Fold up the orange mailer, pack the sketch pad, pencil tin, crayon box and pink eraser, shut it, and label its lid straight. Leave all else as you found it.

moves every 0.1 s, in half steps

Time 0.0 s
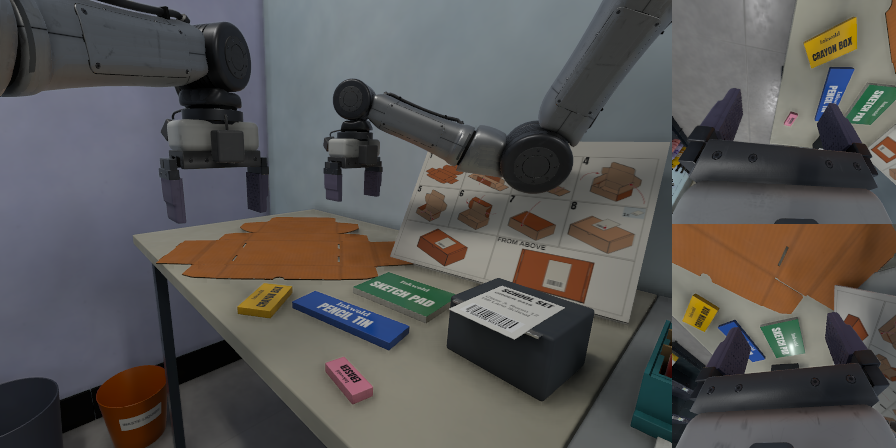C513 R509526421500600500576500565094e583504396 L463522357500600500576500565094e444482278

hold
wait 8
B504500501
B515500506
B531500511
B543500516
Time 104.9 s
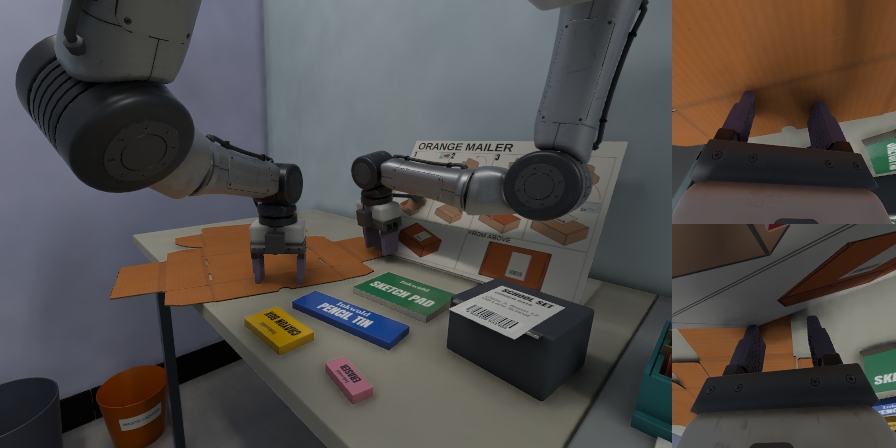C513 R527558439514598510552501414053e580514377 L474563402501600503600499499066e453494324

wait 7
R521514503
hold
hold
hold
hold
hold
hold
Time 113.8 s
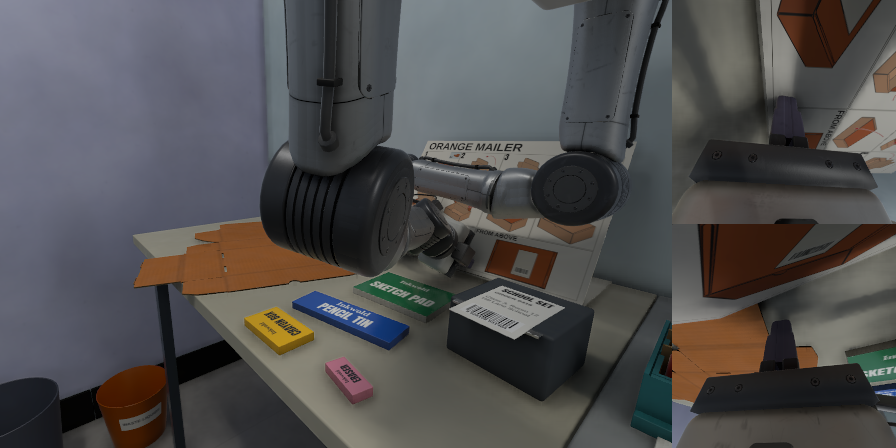C513 R532559435497600505546506411000e586514370 L566557415565552556548416523000e501511318

R511514510 L505504503
R518526516502498500500 L505506505
R519524520 L508506506
R515512517 L510508508
R504504516 L513510509
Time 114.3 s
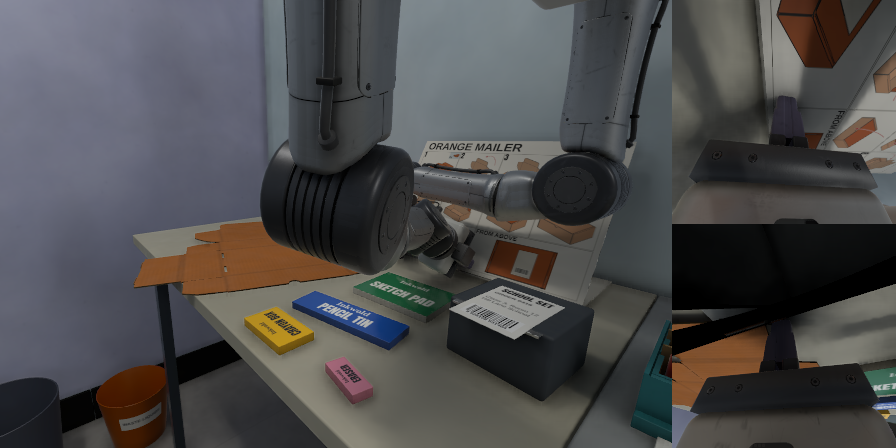C513 R534564438497600506546507412000e588514372 L566557415565552556548415523000e502511319

R498500515 L515510511
R496500517 L516512515
R497500519 L518514516
R499500519
R501500518
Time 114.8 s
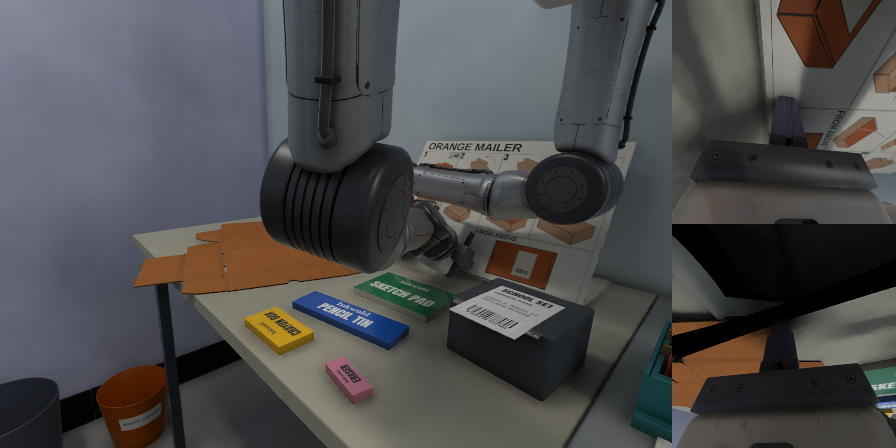C513 R533564439497600505546505412000e587514374 L566557415565552556548415522000e502510320

R499500521
R498500525
hold
R498500523
L520512514499500502500
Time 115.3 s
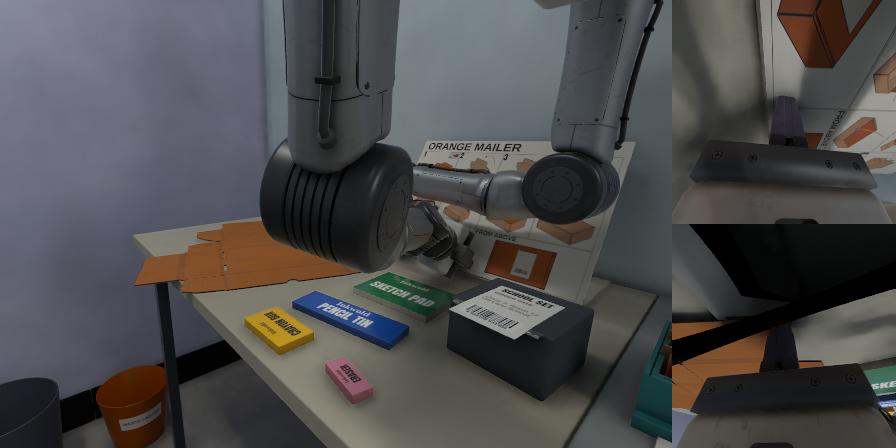C513 R533564440498600504546504411000e586514375 L566557415565552556548415523000e502510320

hold
hold
hold
hold
hold
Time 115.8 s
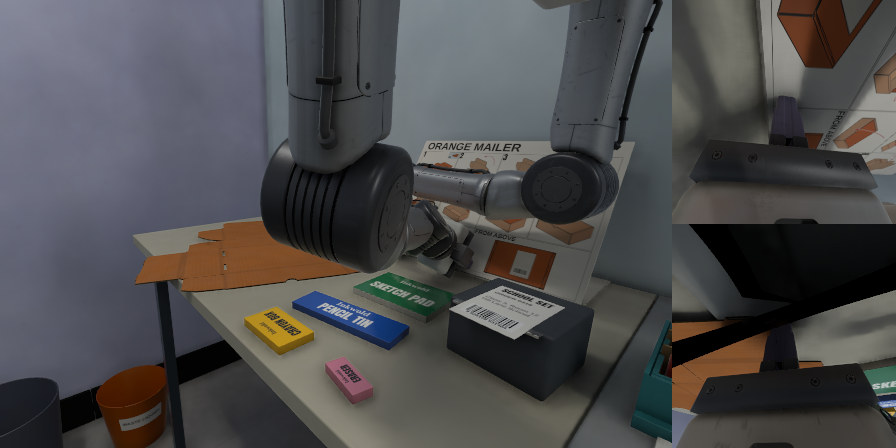C513 R533564440498600504546505411000e586514376 L565557415565552556548416523000e502510320

hold
hold
hold
hold
hold
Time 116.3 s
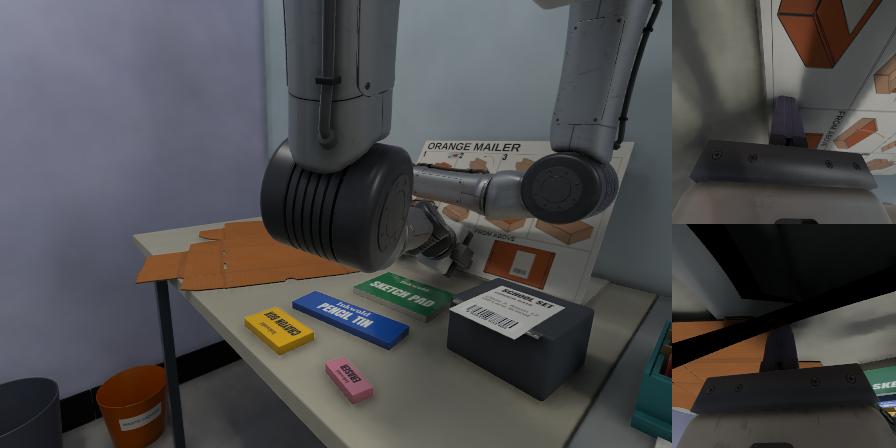C513 R533564440498600504546505411000e586514376 L565557415564552556548416523000e502510320

L523512511
hold
hold
R501498522 L526514512
R500498525 L528514512
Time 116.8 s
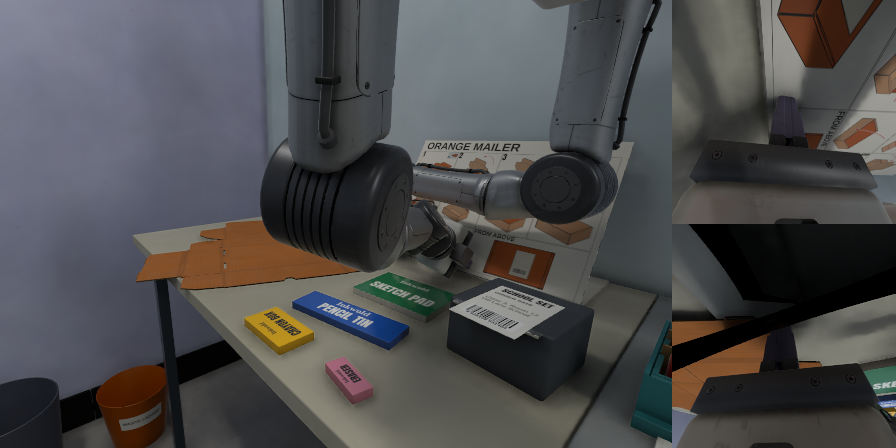C513 R533564440498600504546504411000e586514376 L565558415564552556548416523000e502510320

R499496529 L530516513
R500494531 L533518515
R501492535 L534518514
R499492537 L537520515
R500490539
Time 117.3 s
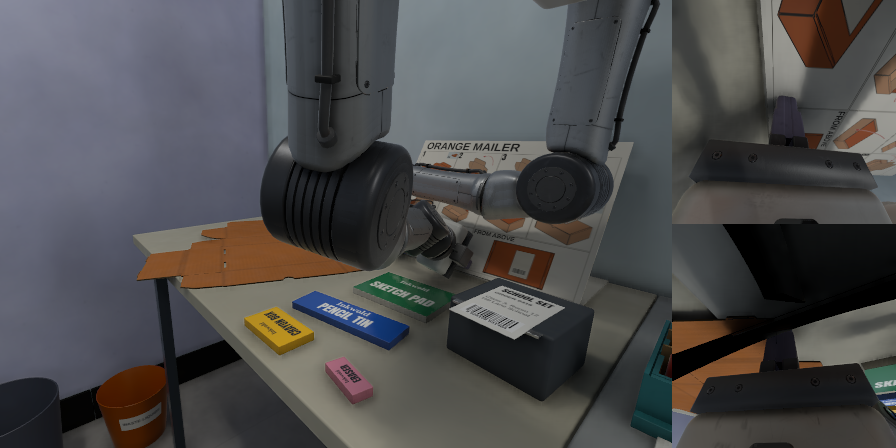C513 R532564441498600503545503411000e585514377 L565558416564552556548415523000e502510321

R500488541
R500488541 L539518515
hold
hold
hold
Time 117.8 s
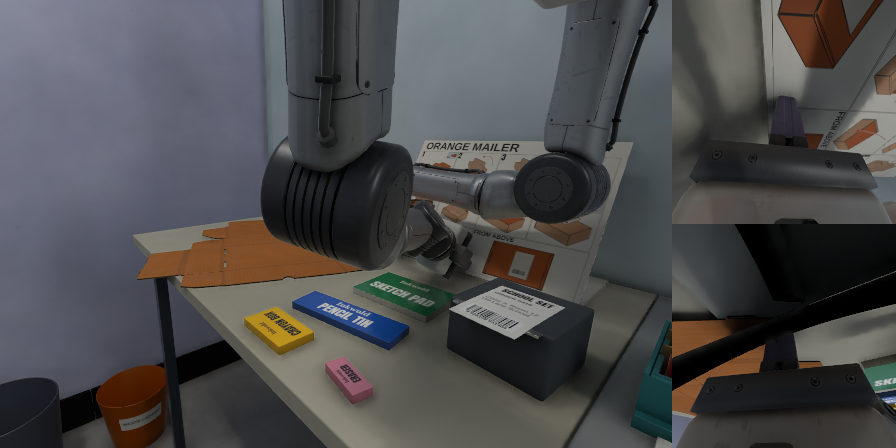C513 R532564441499600501545502411000e584514378 L565558416564552556548416523000e502510321

hold
hold
hold
hold
hold
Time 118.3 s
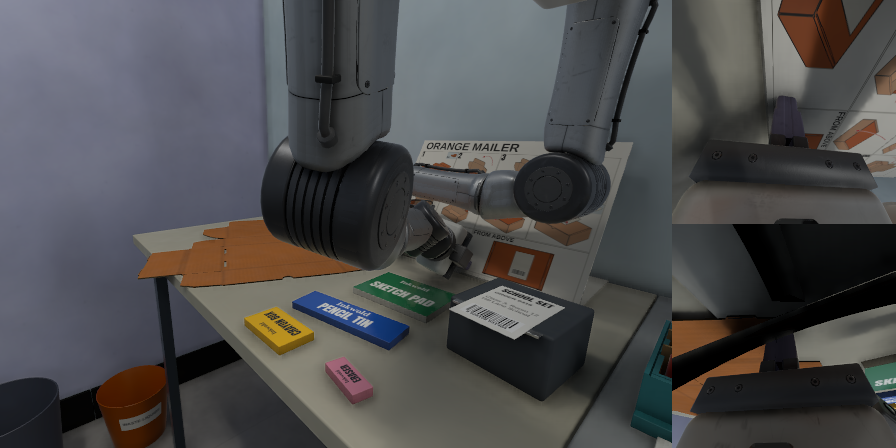C513 R532564441499600501545502411000e584514378 L565558416564552556549416523000e502510321

hold
hold
hold
hold
R500488541
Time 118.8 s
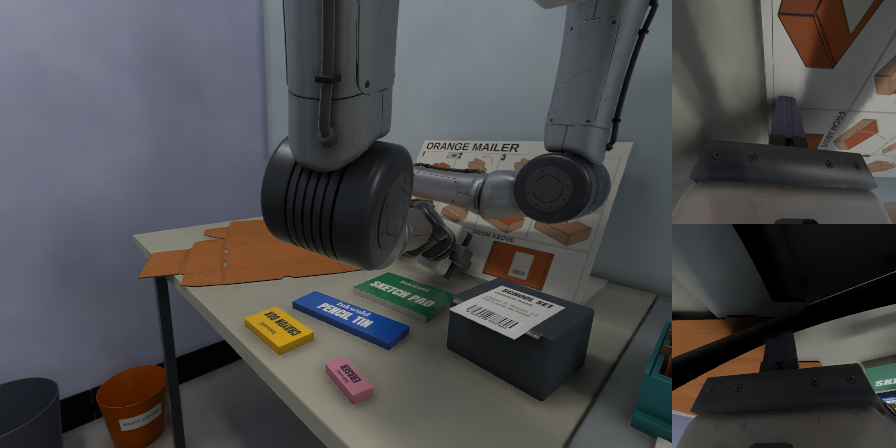C513 R532564441499600501545502411000e584514378 L565558416564552556549416523000e502510321

hold
hold
hold
hold
hold
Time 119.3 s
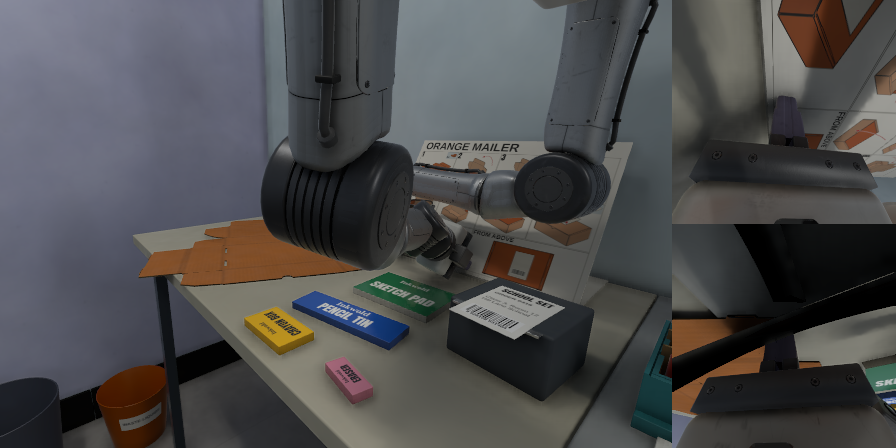C513 R532564441499600502545502411000e584514378 L565558416564552556549416523000e502510321

hold
hold
hold
hold
hold
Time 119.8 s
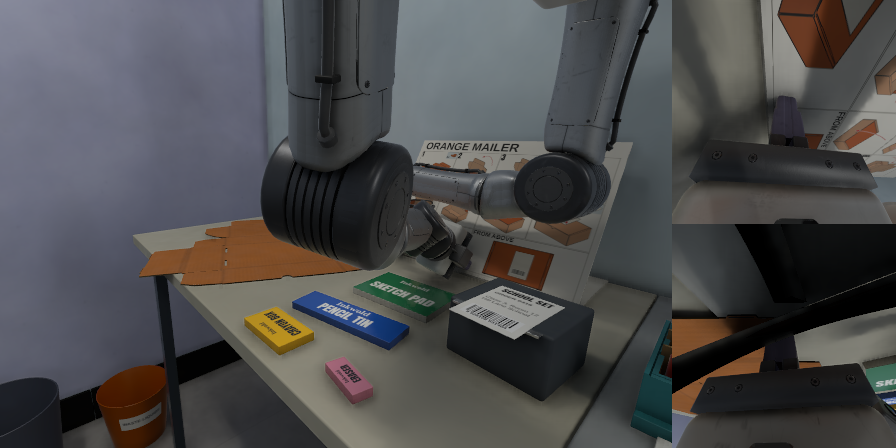C513 R532564441499600502545502411000e584514378 L565558416564552556549416523000e502510321

hold
hold
hold
hold
hold
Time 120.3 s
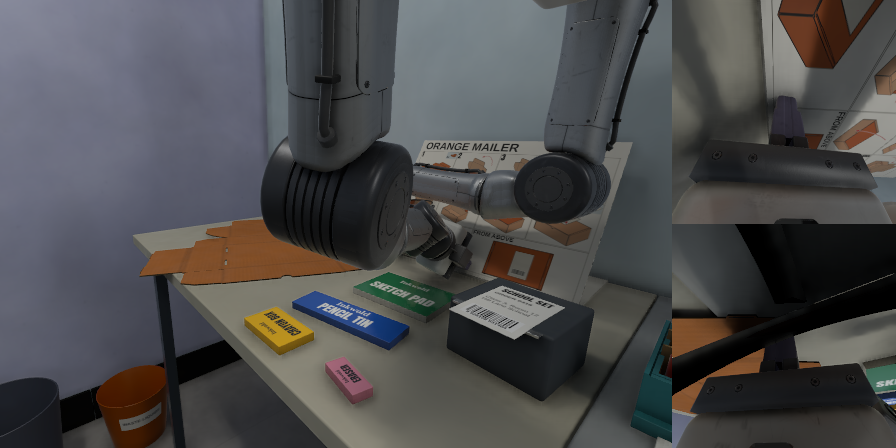C513 R532564441498600502545503411000e584514378 L565558416564552556549416523000e502510321

hold
hold
hold
hold
hold
